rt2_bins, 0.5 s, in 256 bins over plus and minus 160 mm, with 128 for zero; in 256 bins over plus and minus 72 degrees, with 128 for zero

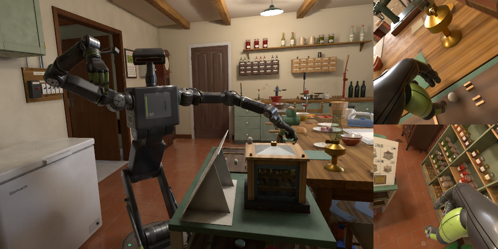R 375 -356 488, 0 0 -100, 100 0 0, 22, tips 15 21 124, 15 72 125, 6 43 74, -10 40 66, -21 39 60. L 459 677 114, 0 -1 -100, -73 -68 1, 36, tips 15 -22 124, 24 -72 125, 6 -72 125, -9 -40 66, -21 -39 59. Base. Camera 1416 -597 514, -85 50 -17, 52 85 -4

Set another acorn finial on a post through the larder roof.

0 128 128 128 128 128 128 198 128 128 128 128 128 128 128 128 128 128 128 128 128 128 128 127 133 99 128 128 130 159 128 128 128 128 128 128 128 128 128 128 128 128 128 128 128 128 128 128
